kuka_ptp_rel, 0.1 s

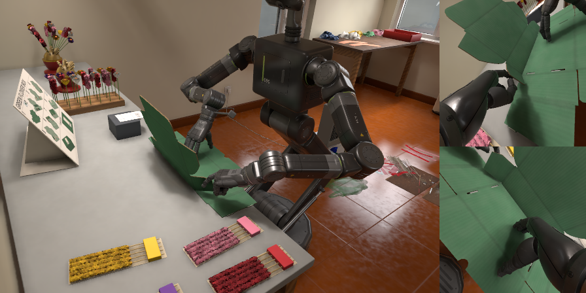R joints 52 27 -69 118 29 -88 57, 407 -31 783, -10 -4 -99, 94 32 -11, 96, tips 16 -12 123, 21 105 124, 4 107 125, -13 107 122, -28 104 102. L joints 32 52 -32 96 86 -50 -38, 509 240 794, 16 -20 -97, -59 76 -26, 0, tips 33 -77 95, 28 -110 121, 6 -40 64, -10 -38 58, -22 -37 55. Torso joints 245. Base. Camera 1001 874 1439, -52 -69 -50, -82 57 6

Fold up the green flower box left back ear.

L: PTP_REL {A1 -0.12, A2 -0.65, A3 -0.42, A4 1.13, A5 -0.25, A6 0.11, A7 0.04}
